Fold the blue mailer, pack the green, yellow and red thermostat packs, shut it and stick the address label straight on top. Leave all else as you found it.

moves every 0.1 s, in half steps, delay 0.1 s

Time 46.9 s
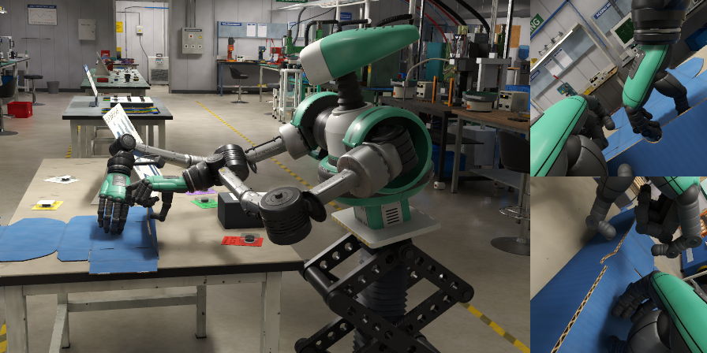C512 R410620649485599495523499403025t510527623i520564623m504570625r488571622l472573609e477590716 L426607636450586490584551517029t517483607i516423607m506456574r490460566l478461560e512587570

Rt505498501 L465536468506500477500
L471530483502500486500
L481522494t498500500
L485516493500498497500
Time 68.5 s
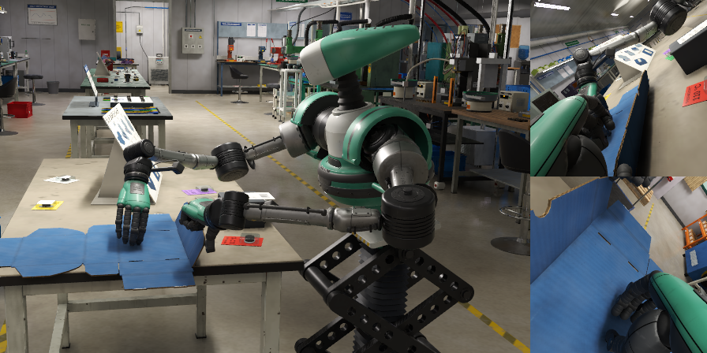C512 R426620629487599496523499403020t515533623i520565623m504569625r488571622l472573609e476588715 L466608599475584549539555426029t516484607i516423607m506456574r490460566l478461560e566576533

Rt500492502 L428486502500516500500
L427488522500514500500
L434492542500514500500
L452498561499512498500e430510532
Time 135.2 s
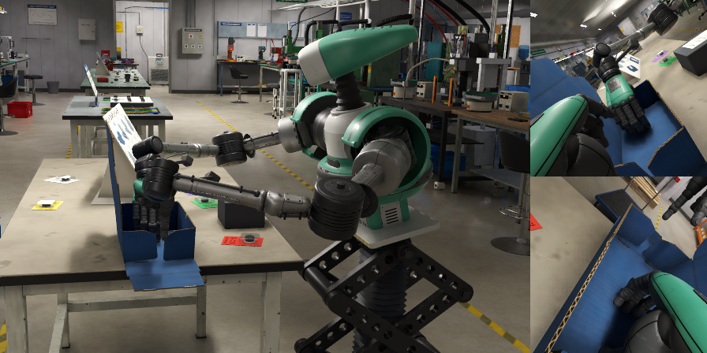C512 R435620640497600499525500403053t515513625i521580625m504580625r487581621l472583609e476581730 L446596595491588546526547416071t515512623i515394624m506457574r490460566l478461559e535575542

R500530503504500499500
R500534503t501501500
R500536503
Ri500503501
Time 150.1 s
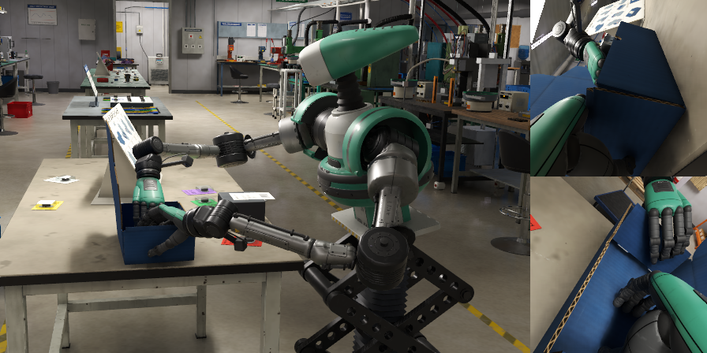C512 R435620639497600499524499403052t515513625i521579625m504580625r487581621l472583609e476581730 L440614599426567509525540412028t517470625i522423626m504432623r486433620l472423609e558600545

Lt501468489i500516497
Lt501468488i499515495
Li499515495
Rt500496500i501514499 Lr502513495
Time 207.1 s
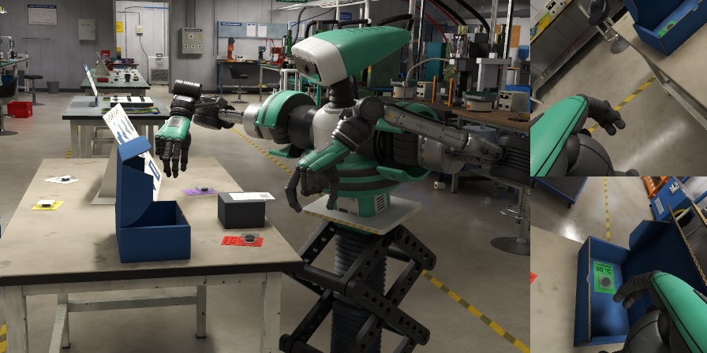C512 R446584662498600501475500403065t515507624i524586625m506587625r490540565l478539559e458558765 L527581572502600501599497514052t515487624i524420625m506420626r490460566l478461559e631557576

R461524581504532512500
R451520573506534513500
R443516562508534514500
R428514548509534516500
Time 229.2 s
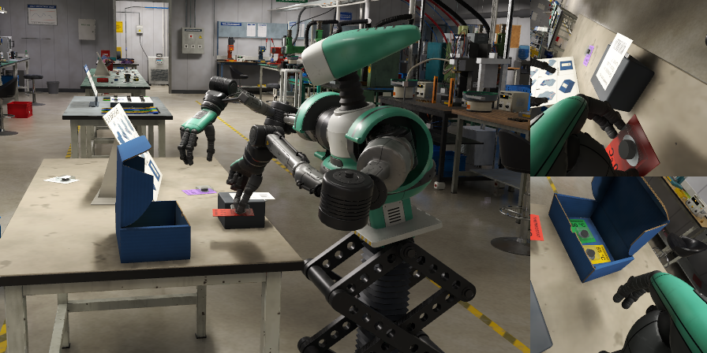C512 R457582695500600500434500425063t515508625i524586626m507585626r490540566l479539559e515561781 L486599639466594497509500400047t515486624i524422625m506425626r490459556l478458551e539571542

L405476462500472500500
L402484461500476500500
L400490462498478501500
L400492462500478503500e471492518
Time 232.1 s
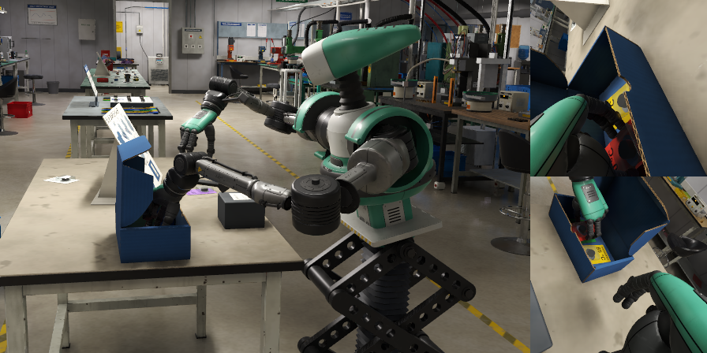C512 R457582695500600500434500425063t515508625i524586626m507585626r490540566l479539559e515561781 L439615621469594485543500410047t516486624i524422625m506425625r490458556l478458551e526576552

Lt500498500i500501500m500501500
Lt500501500i500499500m500499500r500501500
Lt500501500i500498500m500498500r500501500
Lt500502500i500497500m500498500
Lt500502500i500497500m500498500
Lt500506500i500494500m500492500r500500502l500501501
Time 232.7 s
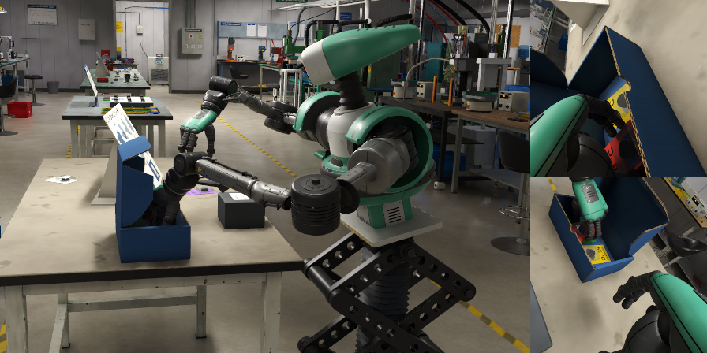C512 R457582695500600500434500425063t515508625i524586626m507585626r490540566l479539559e515561781 L439615621469594485543500410052t516488624i524419625m506423625r490458556l478458551e526576552

Lt500504500i500496500m500492500r500500504l500502504
Lr500501503l501503504
Lr500501506l501501505
hold
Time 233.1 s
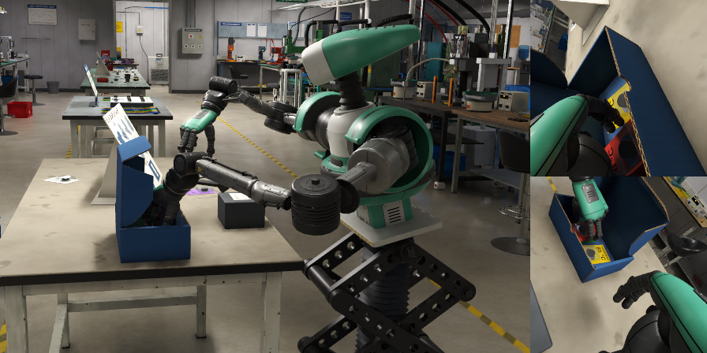C512 R457582695500600500434500425063t515508625i524586626m507585626r490540566l479539559e515561781 L439615621469594485543500410062t516492625i524415625m506415625r490459560l478461555e526576552

Lr500500504l500500503
hold
Lr500500502l500500502
hold
Rt500503500i500499500m500496500 L500492500t499497500i500503500m500503500
Rt500504500i500493500m500495500 L503464500501500502500t499491500i500509500m500509500
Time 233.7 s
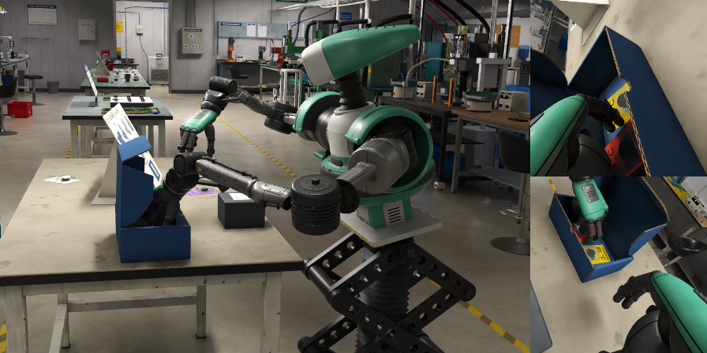C512 R457582695500600500434500425063t515508625i524586626m507585626r490540566l479539559e515561781 L439615621469594485543500410062t516492624i524415625m506415625r490460565l478461559e526576552

Rt500504500i500491500m500495500 L506432501t500488500i500512500m500512500
Rt500504500i500497500m500495500 L514408502502500499500t500489500i500512500m500512500
Rt500504500i500497500 L530404501502496496500t500490500i500512500m500512500
Rt500504500 L560420495504492492500t500490500i500512500m500513500
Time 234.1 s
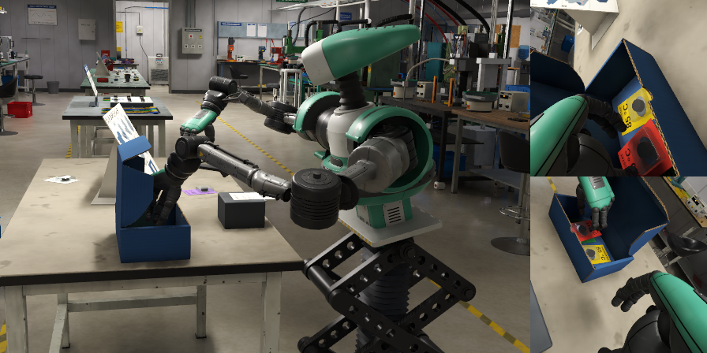C512 R457582695500600500434500425053t515512625i524579626m507580626r490540566l479539559e515561781 L440603621469594486543501410040t515481625i524427625m506427626r490460566l478460559e526572552

R500500493t500501500m500498500 L579446481509488489500t500490500m500508500e544474462
R502498464497506502500t500506499i500496499m500496499r500501498l500500499 L566474448520494486500t500490500i500506500m500506500
R503498434495512506500t500501500i500500499m500500499r500501500l500500501 L541492422528502488500t500497499i499503499m500503499
R500496410493516507500m500501500l500500501 L522502416536508492500t501494498i499506499m500506498r500500498l501500498
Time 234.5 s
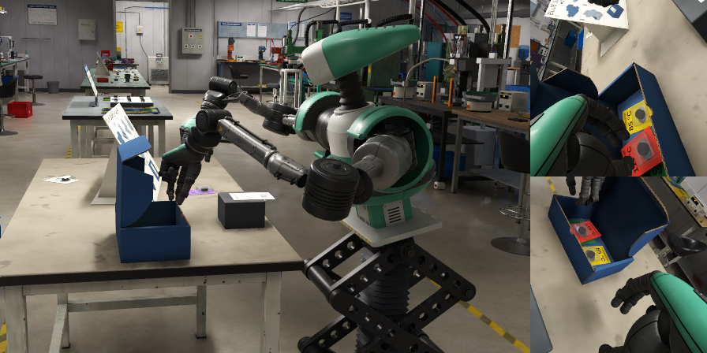C512 R457582692500600499433499426046t515516624i524576626m507576625r490540566l479539559e513563779 L453590617476597491548504412016t515470625i524438626m506438626r490460566l478460559e534568545

R496494397491518509500i500502500r500500501l500500501 L514504426538510498500t500499500i500501500m500501500r500500501l500501500
R497490395492520510500 L514504436538510502500t500496500i500501500m500501500r499500500
R497486395492520510500 L513502442538512505500t500493498i500502499m500502499r500500497l500500498
R494482394492520510500 L511502446538512505500t500501500i500499500m500499500r500500501l500500501
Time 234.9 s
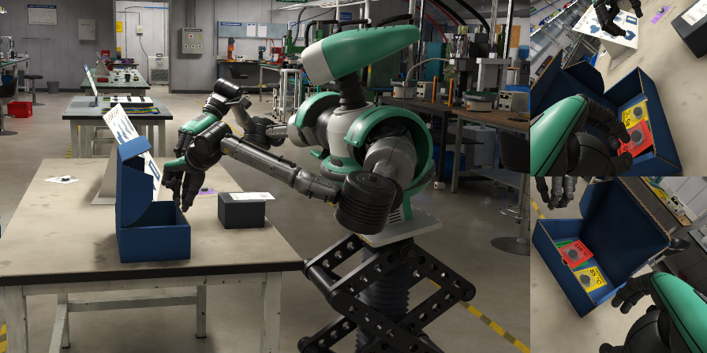C512 R456581672493600494424491435046t515516625i524577625m507577625r490541566l479539560e495574765 L457591602478596518542526413009t515466624i524442625m506442625r490460566l478461559e549572538

R491478396492522510500 L510502451536510506500t500502501r500500501
R485472398495524511500 L509504457536510506500
R479464404497526510500e447472386 L510504461537512508500
R474452414497528507500e459456389 L507506468537512508500
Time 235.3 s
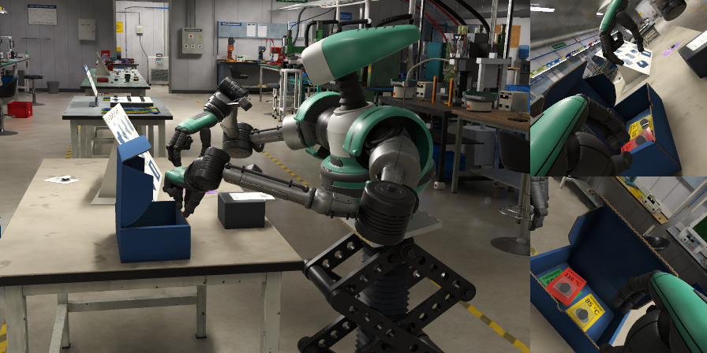C512 R454576650485598491416483449046t515516625i524577625m507577625r490541566l479539560e480575741 L459591593476586545534550421009t515466624i524441625m506441625r490460566l478461560e557576537

R468438427498530504500 L503506476536510509500
R470418447497526502500 L499510491535510512500
R472410463498522501500e490420436 L494522509535508512500e486568529
R456418472500516500500e496416456 L486540536532506511500e479592547
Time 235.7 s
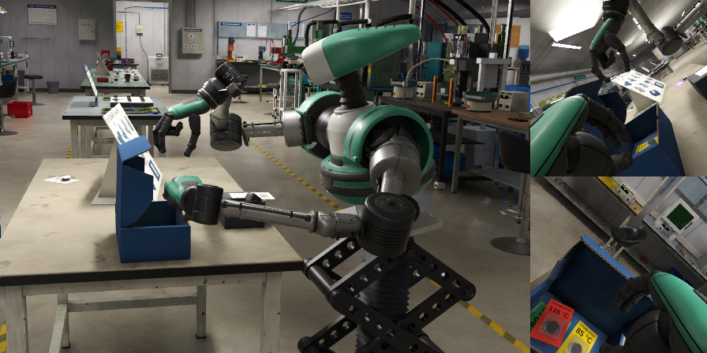C512 R448563634481598493408480467046t515516625i524577625m507577625r490541566l479539560e473565719 L460592588475569568524572435010t515466624i524441625m506441625r490460566l478461560e557583539

R437436476502510499500e501436463 L480554555529502509500e478598562
R417464475501504494500e504462461 L482548554521500505500e484580558
R404488475502500486500e505472458 L489536540512498504500e494556543
R411510477504500478500e509466457 L495530521e500536527
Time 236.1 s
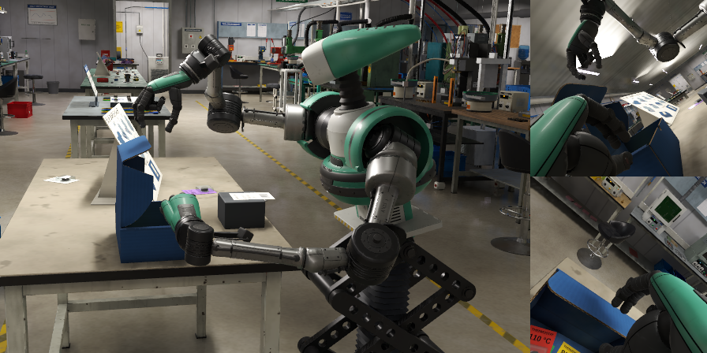C512 R435550628483598496405482475046t515516625i524577625m507577625r490541566l479539560e473550710 L457600598472552581517586451010t515466624i524441625m506441625r490460566l478461560e553601550

R429520482506500474500e512468455 L497526507501498502500e501520519
R457532491506500474500e510484461 L501522502e501510512
R479538495504498478500 L501520502
R490530500502498486500
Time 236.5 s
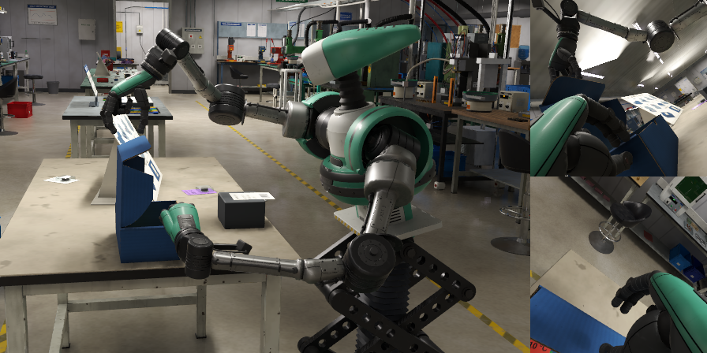C512 R421553624501600501403501475046t515516625i524577625m507577625r490541566l479539560e475544700 L456605600470549582516587454012t515466624i524439625m507438626r490460566l478461560e553606555

Lm500505499
L499514506i500504499m500506499
Li500505499m499507499
Li499505499m499508498
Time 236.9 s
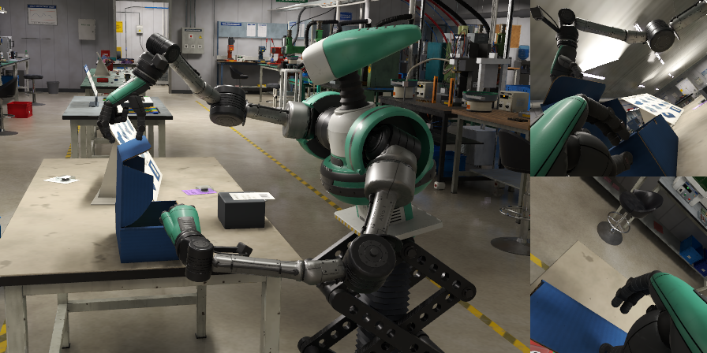C512 R421557624507600502404507474046t515516625i524577625m507577625r490541566l479539560e475545698 L456605600470548582516588454014t515466625i524437626m507436626r490460566l478461560e553607555

L500514507i499506499m499509498
R496502501 Li499506499m500510498
R494502502 Li499506499m500510498
Li499506498m500511497
Li499506498m499511496
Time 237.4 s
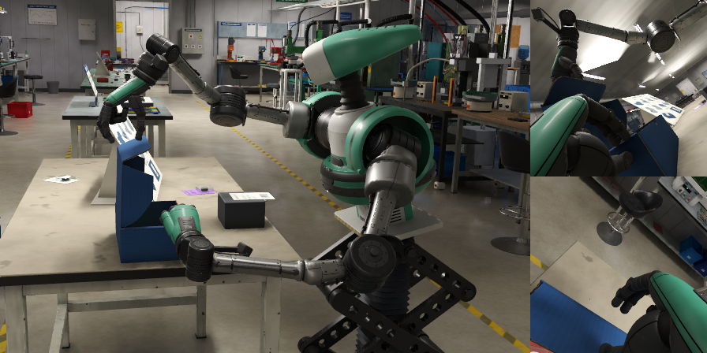C512 R420557625507600502404507474046t515516625i524577625m507577625r490541566l479539560e475545698 L456605600469548582516588455013t515466625i524439626m507437627r490460566l478461560e553607555

Li499506498m499512496
Li499506498m499512496
R500508500 Li499506498m500512496
R504520502500500497500 Lm500513495
R507532503501500494500 Li499506498
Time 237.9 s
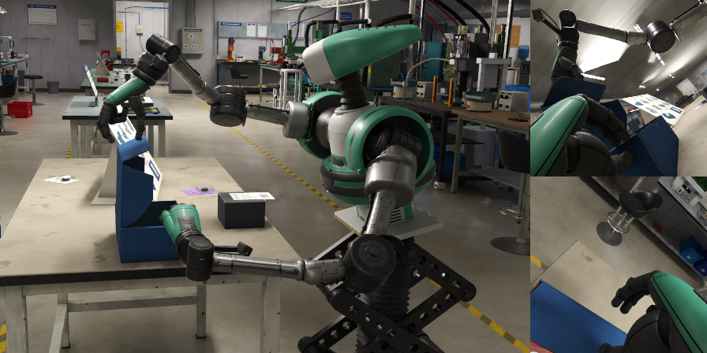C512 R420558625507600502404507474046t515516625i524577625m507577625r490541566l479539560e475546699 L456605600469548582516588455012t515466625i524440626m506438626r490460566l478461560e553607555

R510540503501500494500
R511546502 Lm499514495
R511548502t500501500 Li499506498m499514494
R515542504
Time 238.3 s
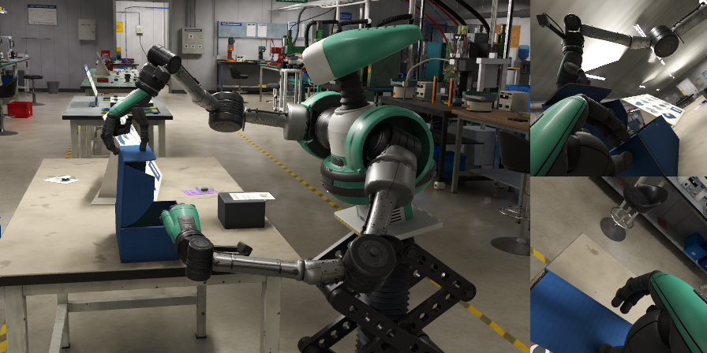C512 R423565625510599502404510474047t515516625i524577625m507577625r490541566l479539560e474551701 L456605600469548582516588455011t515466625i524440625m507438626r490460566l478461560e553607555

R525536507t501501500 Lm499514494
R533530509500500503500 Lm499515494
R536528509500500507500
R539530510498500514500 Lm500515493
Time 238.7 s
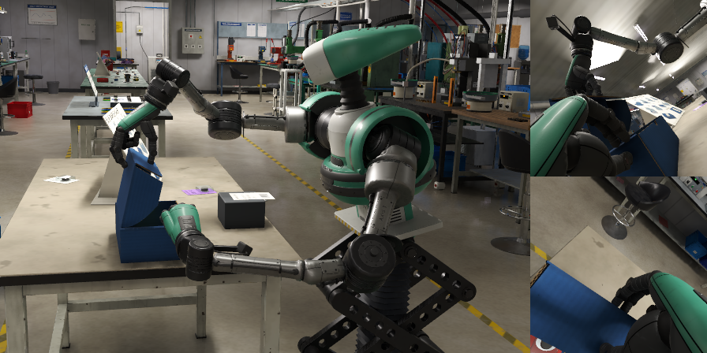C512 R428572627509600502404509474046t515517624i524577625m507577625r490541566l479539560e473557706 L456605600469548582516588455011t515466625i523441625m506439626r490460566l478461560e553607555

R537532511494500523500e498526550
R534532510493500525500 Lm499516493
R529530507493500522500
R520522503496500515500
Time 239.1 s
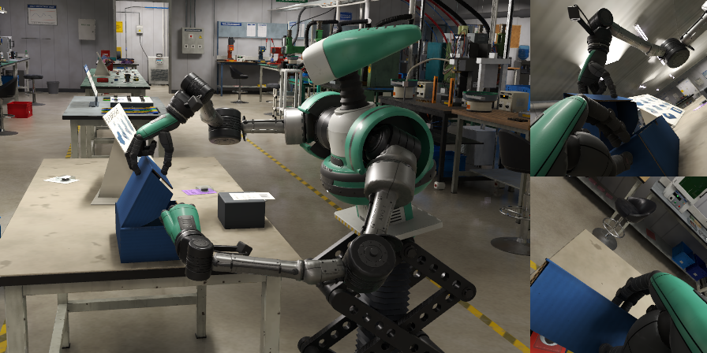C512 R436578629494600498404494474047t515516624i524577625m507577625r490541566l479539560e473562716 L456605600469548582516588455011t515466625i524441625m507439626r490460566l478461560e553607555

hold
Rt501502500 Li500504499m500516493
Rm499499500
R496504498
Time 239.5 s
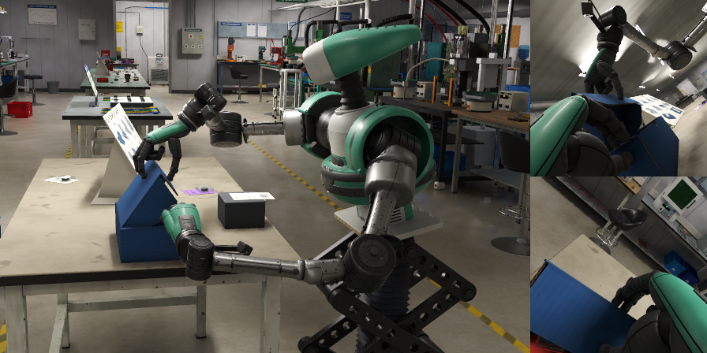C512 R438580630487599496404487475048t515515625i524578625m507578625r490541566l479539560e473564719 L456604600469548582515588455010t515466625i523441625m506439626r490460566l478461560e553607555

R502512499499500506500t501503500i500499501 Lm498516492
R511524502498500514500
R518536505494500523500t501504499
R521544505493500529500 Li499503499m500516492
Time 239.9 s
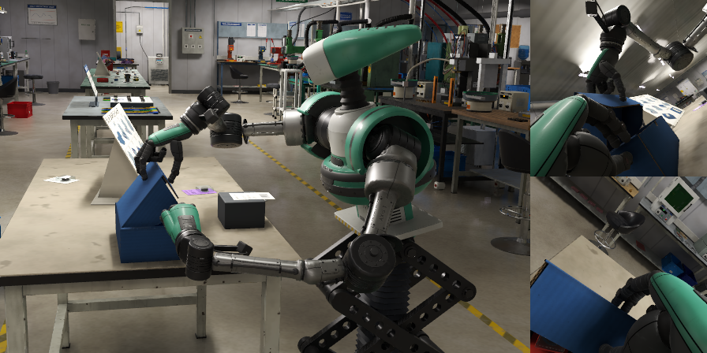C512 R439582630483598495405482475048t515515625i524578626m506578625r490541566l479539560e473566720 L456604600469548582515588455010t515466625i524441625m506440626r490460566l478461560e553607555

R521546505493500532500i500498499m501499499
R518546505491500533500m501499500 Lm500517492
R518542505493500525500t501505500 L502502499
R518536505e505514511 L505472489
